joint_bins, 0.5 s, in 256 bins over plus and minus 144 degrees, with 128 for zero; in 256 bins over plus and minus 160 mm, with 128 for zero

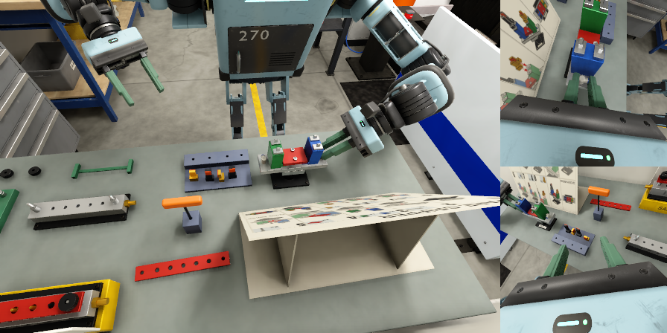R joints 101 102 -66 137 -81 47 3, 409 -333 225, 63 44 -64, 57 -82 0, 60. L joints 77 39 -52 100 -84 68 -42, 508 79 91, 2 -76 -65, -100 -2 -1, 17. Torso joints 440. Base. Camera 858 -165 566, -56 9 -82, 12 99 2

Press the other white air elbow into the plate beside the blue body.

128 128 128 128 128 128 128 140 128 128 128 128 128 128 128 79 128 128 128 128
